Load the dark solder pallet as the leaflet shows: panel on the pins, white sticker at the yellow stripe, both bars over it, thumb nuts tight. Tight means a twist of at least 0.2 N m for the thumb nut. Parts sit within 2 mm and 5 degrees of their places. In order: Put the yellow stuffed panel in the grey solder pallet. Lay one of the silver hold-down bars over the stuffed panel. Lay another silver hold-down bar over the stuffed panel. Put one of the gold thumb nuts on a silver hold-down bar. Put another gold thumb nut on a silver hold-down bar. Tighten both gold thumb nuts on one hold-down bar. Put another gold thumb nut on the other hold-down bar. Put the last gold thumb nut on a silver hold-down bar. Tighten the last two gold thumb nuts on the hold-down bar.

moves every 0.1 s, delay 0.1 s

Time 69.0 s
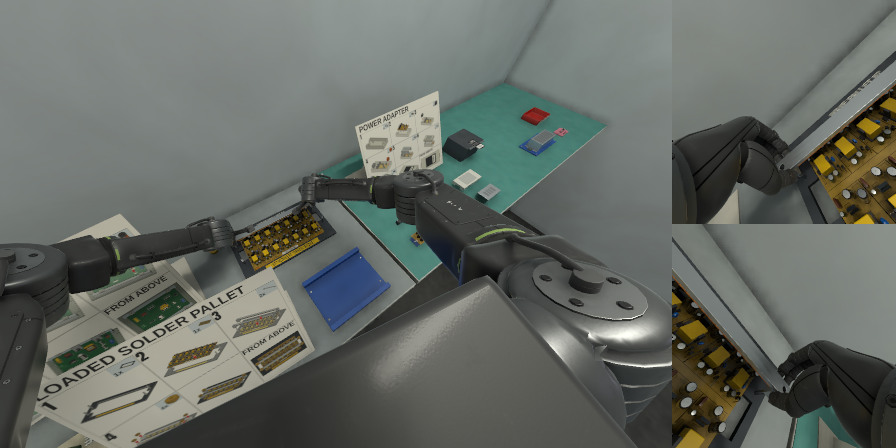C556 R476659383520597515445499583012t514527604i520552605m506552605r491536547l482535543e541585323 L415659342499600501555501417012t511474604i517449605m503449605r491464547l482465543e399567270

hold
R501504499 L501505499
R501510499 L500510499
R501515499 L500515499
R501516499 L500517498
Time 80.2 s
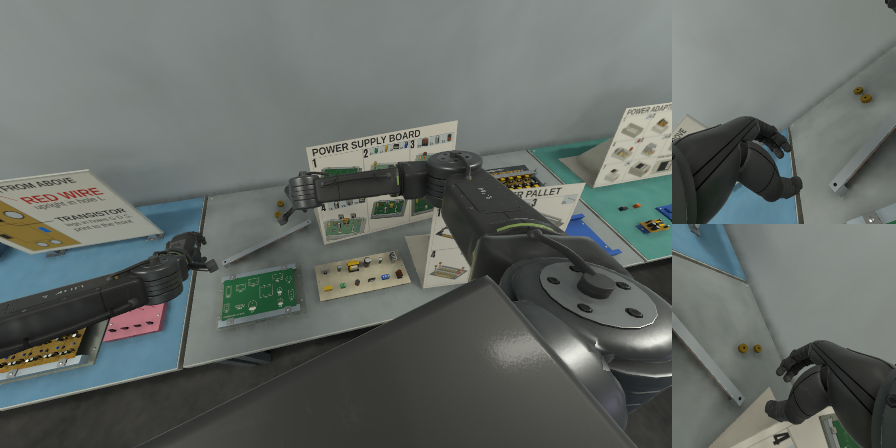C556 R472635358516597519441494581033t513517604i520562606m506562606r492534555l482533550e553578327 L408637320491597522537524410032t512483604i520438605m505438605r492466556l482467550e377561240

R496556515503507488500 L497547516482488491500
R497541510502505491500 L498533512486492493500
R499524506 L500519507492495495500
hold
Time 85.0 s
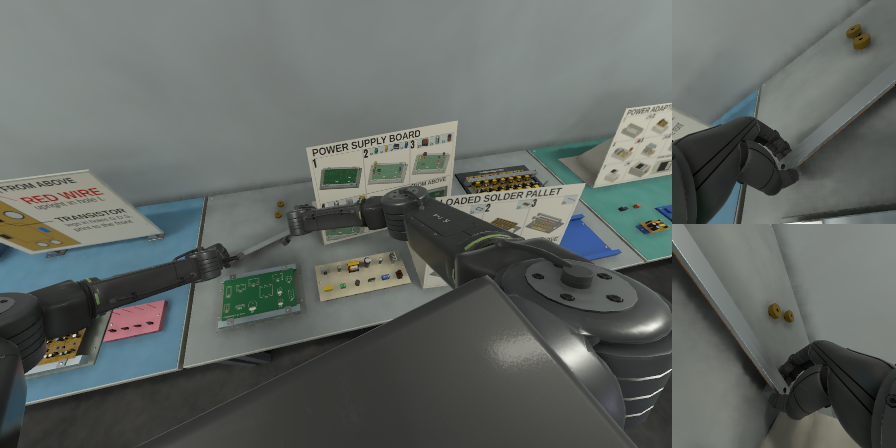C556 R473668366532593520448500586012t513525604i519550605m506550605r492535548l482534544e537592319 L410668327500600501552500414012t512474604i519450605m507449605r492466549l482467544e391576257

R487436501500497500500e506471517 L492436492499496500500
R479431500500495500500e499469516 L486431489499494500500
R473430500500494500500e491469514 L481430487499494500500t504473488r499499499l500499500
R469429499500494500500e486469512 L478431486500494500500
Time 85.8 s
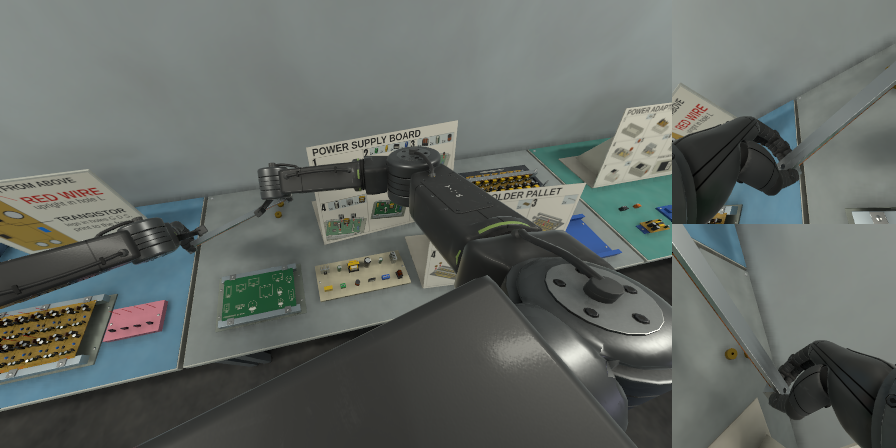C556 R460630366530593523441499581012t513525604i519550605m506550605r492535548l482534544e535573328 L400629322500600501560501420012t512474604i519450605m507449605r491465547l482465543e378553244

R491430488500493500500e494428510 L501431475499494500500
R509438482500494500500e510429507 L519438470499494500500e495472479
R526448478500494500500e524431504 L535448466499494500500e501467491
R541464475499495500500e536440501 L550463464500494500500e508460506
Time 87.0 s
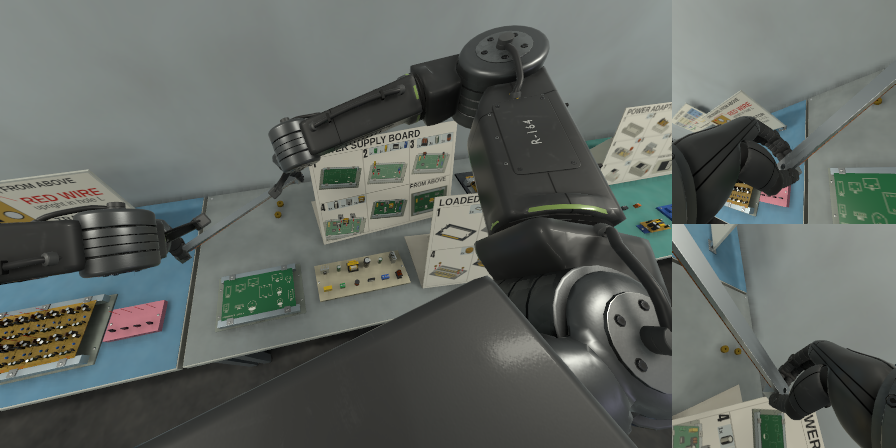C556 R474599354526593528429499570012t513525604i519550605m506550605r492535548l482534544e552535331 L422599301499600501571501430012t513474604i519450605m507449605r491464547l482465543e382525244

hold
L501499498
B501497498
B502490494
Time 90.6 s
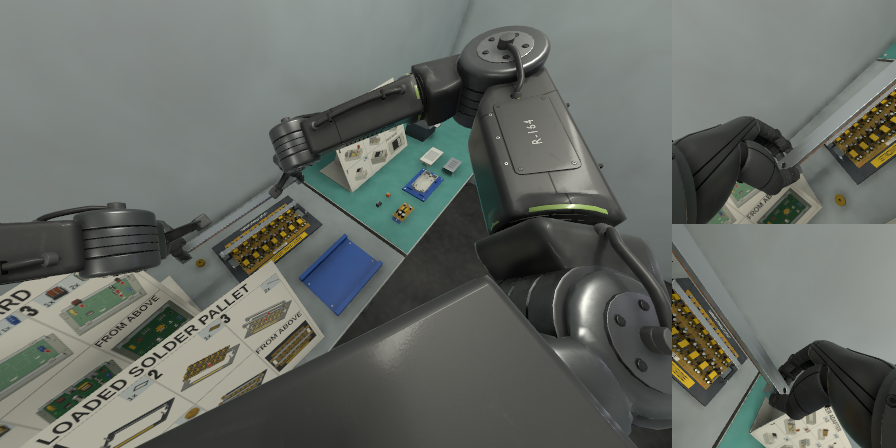C556 R474599353526593527429499570012t513526604i519550605m506550605r492535547l482535543e552535330 L422599300499600500571501430012t514474604i522450605m506449605r491464547l482465543e381524243

hold
hold
hold
hold
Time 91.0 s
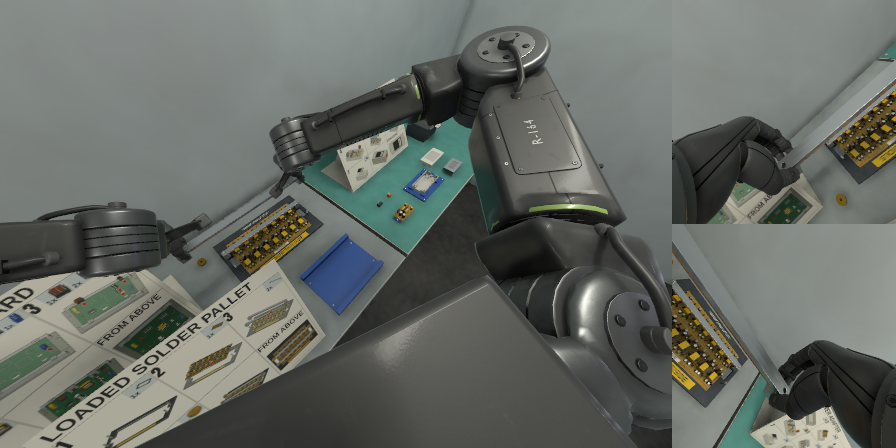C556 R475599354526593527429499570012t513526604i519550605m506550605r492535547l482535543e553535331 L423599300500600500571501430012t514474604i522450605m506449605r491464547l482465543e382524244

hold
R498502516 L498502516e509492512
R496507534 L496507535e514493523
R494520550 L494520551e518501535
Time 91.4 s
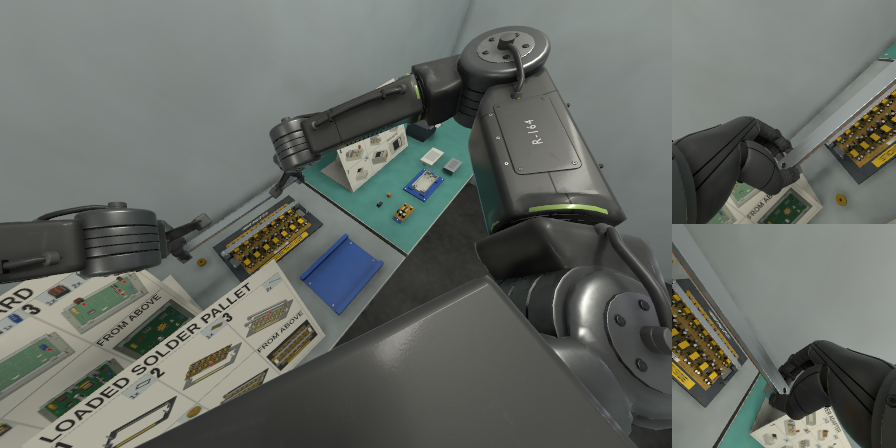C556 R475599354526593527429499570012t513526604i519550605m506550605r492535547l482535543e553535331 L423599300500600500571501430012t514474604i522450605m506449605r491464547l482465543e383524244

R494534556 L494533556e518516540
R494550549 L494549549
R495561537i499487495m498487494r499501500 L495561537
R497569523 L497570523
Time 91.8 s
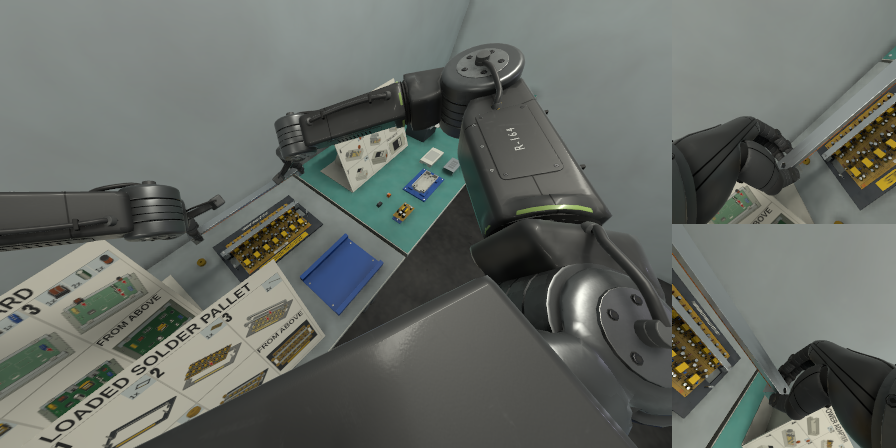C556 R472607370527593526429500571012t512526604i519550605m506551605r492535547l482535543e548541332 L420607316500600499571500430012t514474604i522450605m506449605r491464547l482465543e388526255

R499574512e479545500 L498575512
R500577505e479546497 L500577505
R501578501501500500500e478547494 L501577501e507561515
R501574499e479548492 L501575499e506567506
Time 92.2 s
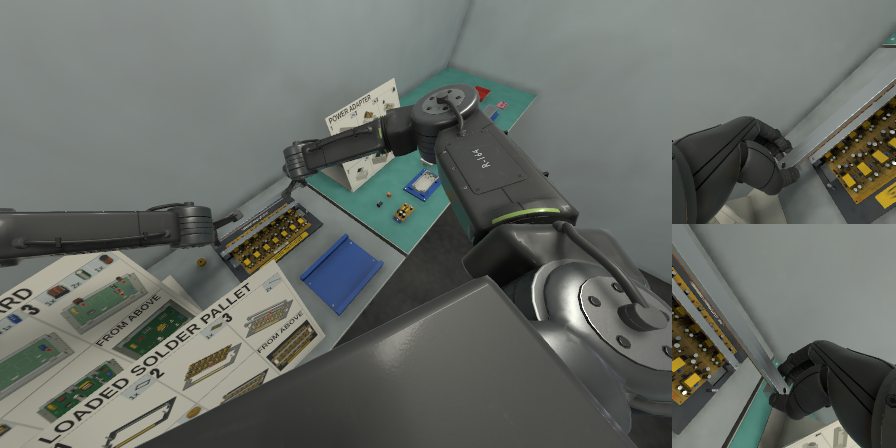C556 R472626376527593527429500571012t512526604i521550605m505550605r491536547l482535543e543554332 L420626323500600499571500430012t514474604i522450605m506449605r491464547l482465543e391541264

R501568498e480545490 L501568498
R501549497 L500550498
R500530497 L500530497
hold
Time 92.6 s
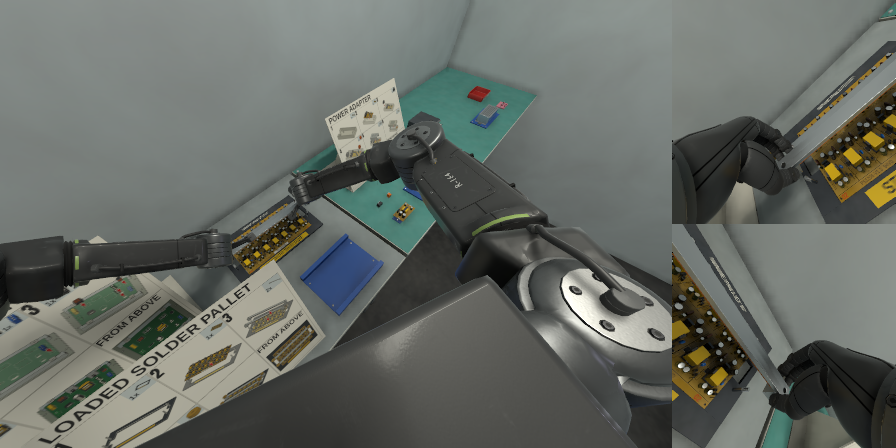C556 R472651376527592527429500571012t513526604i521550605m505550605r491536547l482535543e537567330 L420651323500600500571500430012t514473604i522450605m506449605r491464547l482465543e394559266

hold
L501501499
hold
Rt504528487m499488494
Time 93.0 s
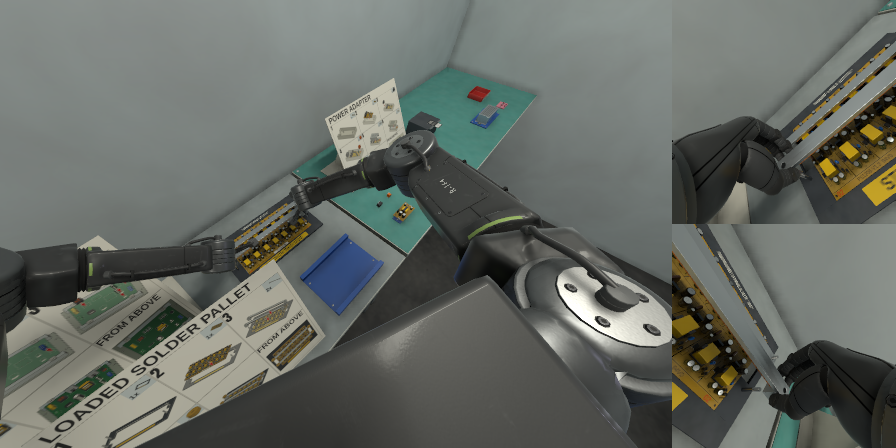C556 R472654376527592527429500571012t513526604i521550605m505550605r491536547l482535543e536570329 L419654323499600500571501430012t514474604i522450605m506449605r491464547l482465543e394562266

R501499499
hold
R500503498 L500502498e499506497
R499506497 L499505498e498510495
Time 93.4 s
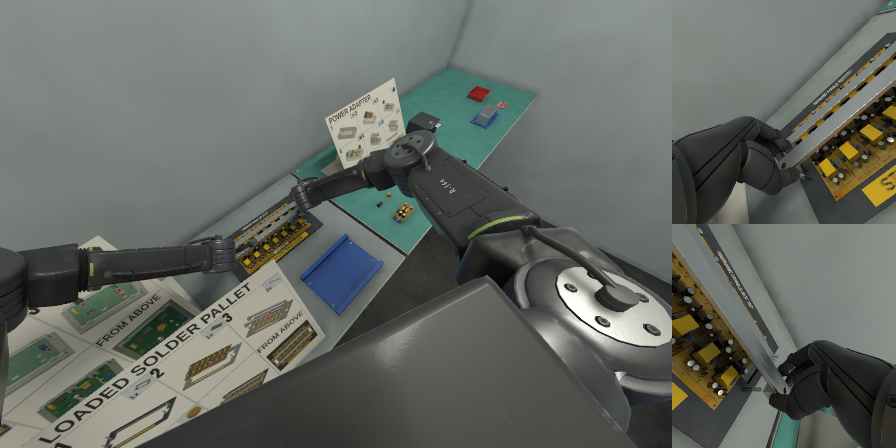C556 R472654376527592527429500571012t513526604i521550605m503551605r491536547l482535543e536570329 L420654323500600500571501430012t514473604i522450605m506449605r491464547l482465543e394562266

R499508497 L498507498e498513494
R499507497 L499507498e499513495
R500509498 L500509498
R500510499 L500510499
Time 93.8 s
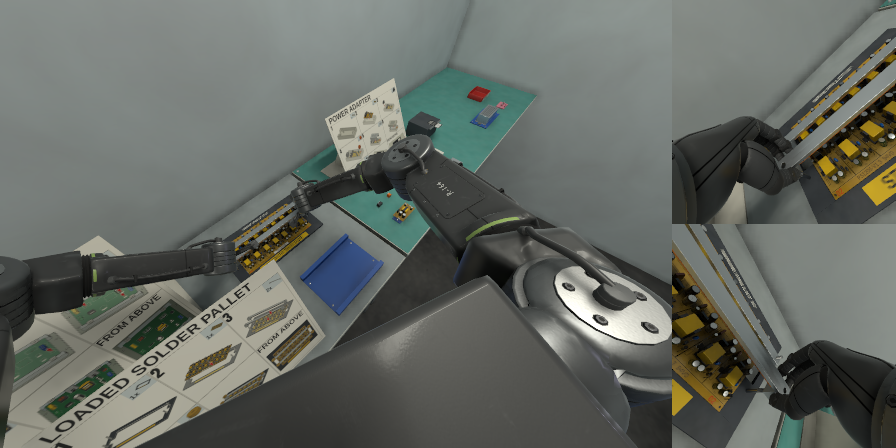C556 R471657376527592527429500571012t513526604i521550605m503551605r491536547l482535543e535571329 L419656323500600500571500430012t514473604i522450605m506449605r491464547l482465543e393565265

R501508499 L500508499
hold
L501501499
hold
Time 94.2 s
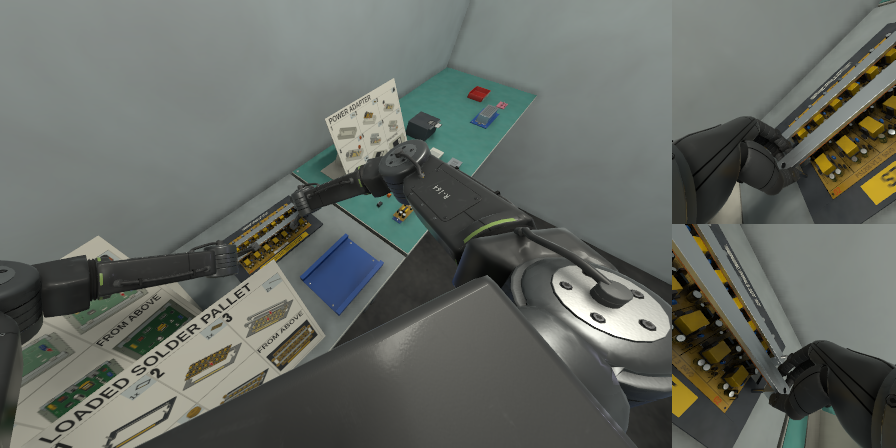C556 R471659376527592527429500570012t513526604i521550605m503551605r491536547l482535543e534573328 L419659323499600500571501430012t514474604i522450605m506449605r491464547l482465543e394568264

Lt503474489i496513495
hold
R501500499 L501500499
R501505499i496486494m501488494 L500505499
R501510499 L500510499
R501515499 L500515499
R500516499 L500516499
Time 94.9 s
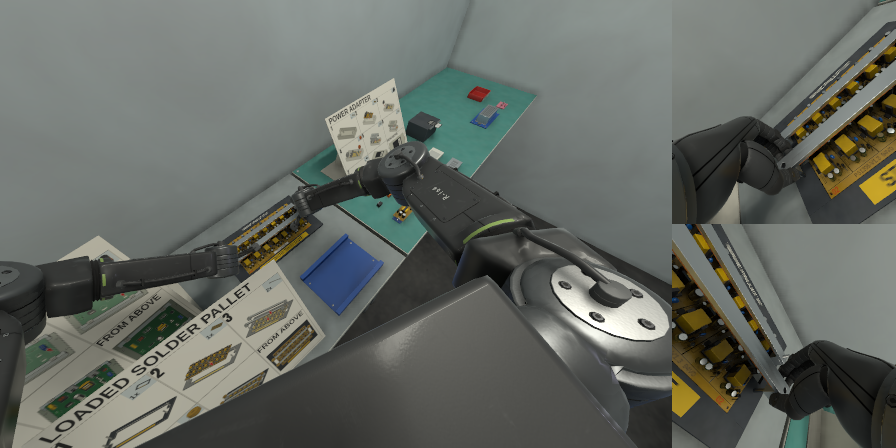C556 R471660376527592527429500571012t513526604i519550605m504551605r491536547l482535543e534575327 L419660323500600500571501430012t514474604i521450605m506449605r491464547l482465543e394569264

R501516499 L500515499
R501513499 L500513498
R501509499 L500509499
hold
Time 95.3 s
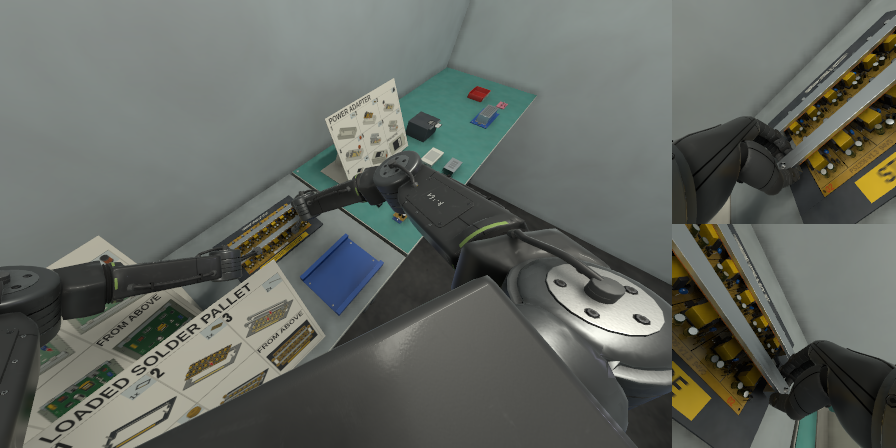C556 R471665376527592527429500570012t512526604i518551605m504551605r491536547l482535543e532578326 L419665323500600500571501430012t514474604i521450605m505449605r491464547l482465543e396572265

hold
hold
hold
Rt503527488i499485494m500487494
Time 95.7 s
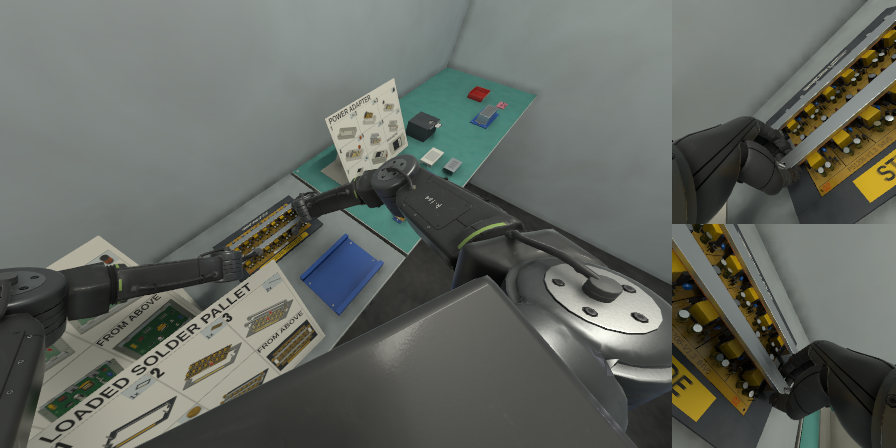C556 R471667376527592527429500570012t512526604i518551605m504551605r491536547l482535543e531579325 L419667323500600500571501430012t514474604i521450605m505449605r491464547l482465543e396573265

Rt502521492i499489496m500490496 Lt503480492i497510496m499511495
Rt501507498i499496499m500497499 Lt501493498i499503499m500504499
Rt500499500i499501500m499500500 Lt500501500i500499500m500499500
Rt500499500i499501500m500501500 L500500498500500500500t500501500m500499500
Rt500499500i500502500m500502500 Lt500501500i500498500m500498500
Rt500499500i500502500m500503500 L501500499t500502500i500498500m500498500
Rt500495500i500506500m500506500r500499501l500500501 Lt500505500i500494500m500494500r500501501l500500501
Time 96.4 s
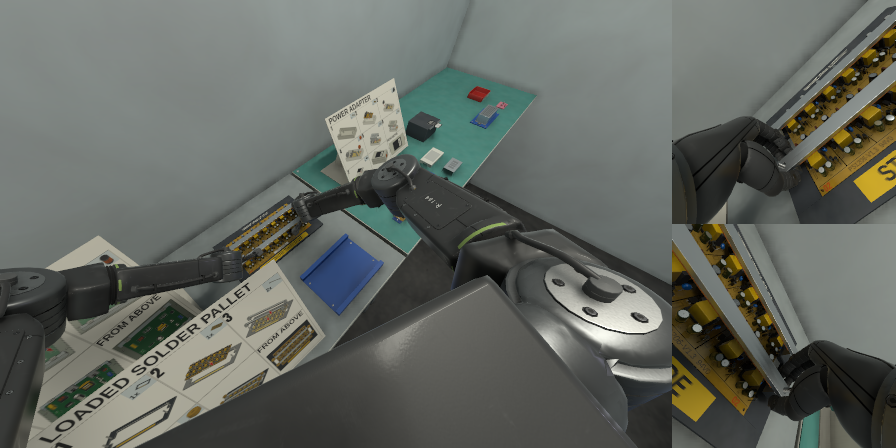C556 R471667376527592527429500571017t512523604i518552605m505553606r491536547l482535543e531579325 L419667323500600500571501430017t514476604i521448606m505447605r491464547l482465543e396574265

Rt500492500i501509500m500509500 Lt500508500i500491500m500492500r500501504l500501503
Rt500494500r500498505l501498504 Lt499506500i499492500m500493500r500501503
Rt500497500r500499503l500499503 Lt499503500i499496500r500502503l501502503
Rm501501500r500499506l501499505 Lr500502503l501501503
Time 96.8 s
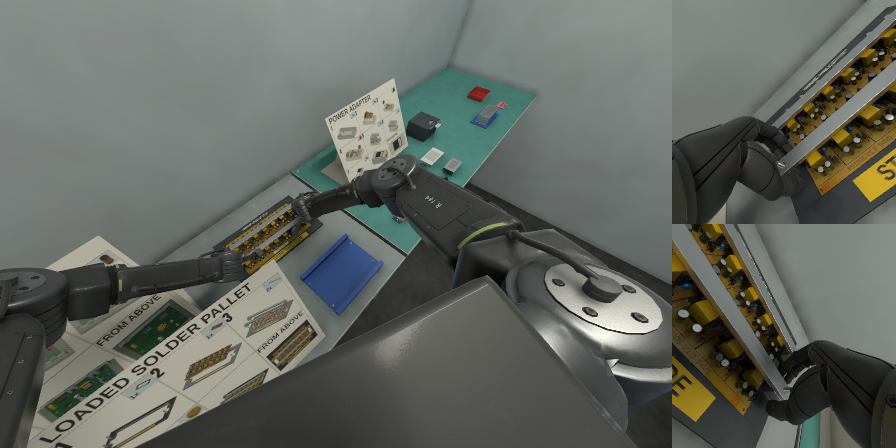C556 R471667376527592527429500571032t512517604i519561605m505561606r491535549l482534544e532579325 L419667323500600500571501430031t513483604i521439606m505439605r491465550l482466546e396574265

Ll501501503
Rr500500504l501499502 Lr500500502
Rl500500501
Rl500500501 Lr500500501l500500501
